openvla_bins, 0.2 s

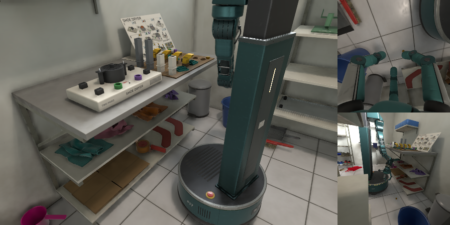R 523 -49 1547, 2 87 50, -99 9 -11, 44, tips 0 -30 153, 26 15 152, -26 15 153. Base. Camera 1199, -2 -86 -50

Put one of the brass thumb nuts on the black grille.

128 140 135 128 128 128 76 128 128 128 128 128 128 128 128 128 128 128 128
